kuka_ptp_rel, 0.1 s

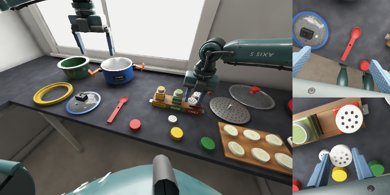R joints 112 34 -112 96 -73 79 -110, 475 -148 115, -1 0 -100, -22 -98 0, 40. L joints 124 34 -111 67 -65 100 -151, 540 263 280, 0 1 -100, 0 -100 -1, 110. Torso joints 306. Base. Camera 112 10 440, 73 9 -67, 12 -99 0

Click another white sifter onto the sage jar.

R: PTP_REL {A1 -0.38, A2 -2.95, A3 0.99, A4 -4.75, A5 0.77, A6 1.31, A7 -2.12}
R: GRIP(29.8)
